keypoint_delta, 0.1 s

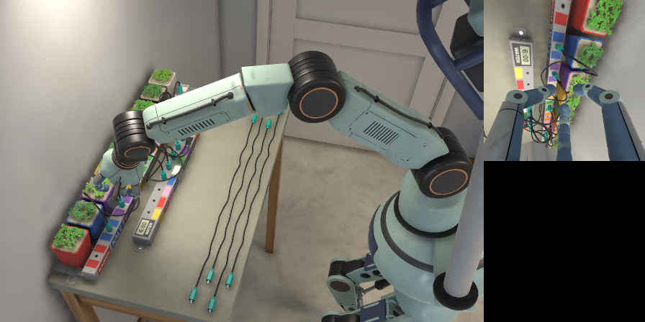R -292 900 736, -35 90 25, -74 -43 52, 32, tips 0 -24 147, 21 12 147, -21 12 147. Base. Camera 1909, 0 74 67, 100 0 0

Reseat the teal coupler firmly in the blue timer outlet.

R511491519510500510524500526t500500500i501500500m499500500 B500500500
